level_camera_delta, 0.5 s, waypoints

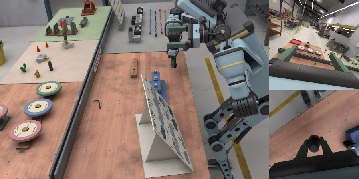R 198 941 1746, -1 100 0, -34 0 -94, 39. L 120 501 1173, -99 7 16, 14 -16 98, 110. Base. Camera 1013, -4 54 84, 100 7 0

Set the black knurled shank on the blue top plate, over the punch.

R447428354497436512488 L500500500 B500500500
